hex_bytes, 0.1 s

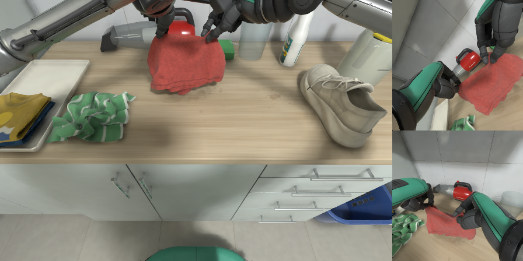R 25 219 456, -68 74 1, -15 -15 98, 0, tips 5 45 121, 18 51 125, 7 45 63, -10 43 56, -22 42 51. L -78 217 453, -20 93 32, -4 32 -95, 0, tips 5 -45 121, 17 -51 124, 7 -45 63, -10 -43 56, -22 -41 51. Base. Head 0 46. Camera 1292, 0 80 60, 100 0 0

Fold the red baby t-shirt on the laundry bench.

7C98A37CC7F07FE7EDFFF8008008008008008008008008008008008008008008008337548168127FD7F9FFF800800800800800800800800800800800800800800800800800800800800
